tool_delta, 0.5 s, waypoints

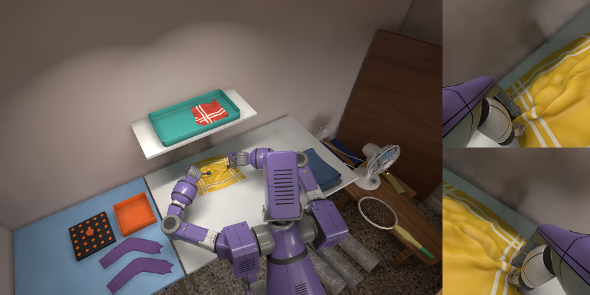R 21 1312 1040, -2 100 5, -35 -6 94, 0, tips 15 38 125, 20 51 126, 4 52 126, -13 47 121. L -204 1312 952, -2 100 5, 35 5 -94, 0, tips 17 -41 123, 22 -56 125, 5 -55 124, -12 -52 122. Base. Camera 1329, -3 74 67, 100 3 0

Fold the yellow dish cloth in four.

R498494470497500500501t504533484i499480491m501490495r500500500 L500502470504500500499t502476488i498517493m500507497r500501500 B500500500
